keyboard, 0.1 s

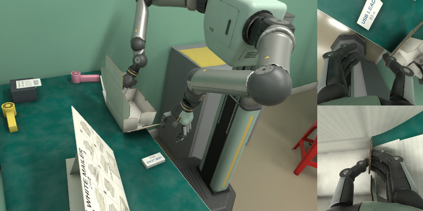R -136 769 1145, -47 85 -24, -46 0 89, 0, tips 0 -8 144, 23 10 146, 0 8 146, -23 6 146. L 140 703 832, -24 96 14, -83 -27 48, 61, tips 0 41 145, 23 -38 147, 0 -38 147, -23 -38 147. Base. Camera 1622, 7 57 82, 99 -12 0

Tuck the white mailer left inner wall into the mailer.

R> s1 L> a5 f2 w7 k1 l2 x1
